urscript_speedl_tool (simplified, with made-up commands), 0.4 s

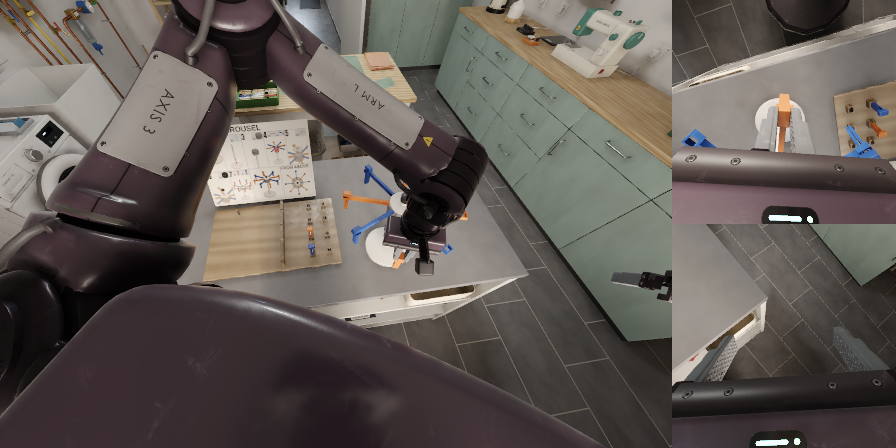R 570 386 110, 40 83 39, 86 -20 -47, 110. L 154 484 224, 1 100 1, -98 0 21, 13. Base. Head 22 57. Camera 1611, 0 84 54, 100 0 0

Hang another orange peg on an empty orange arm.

right: speedl(in_tool([0.001, 0.001, 0.002, 0.00, 0.00, 0.00]), a=5)
right: rq_move(0)
left: speedl(in_tool([-0.005, -0.001, -0.029, -0.01, -0.01, 0.00]), a=5)
left: rq_move(255)
set_base([0.000, 0.000, 0.000])
set_head([0.00, 0.00])
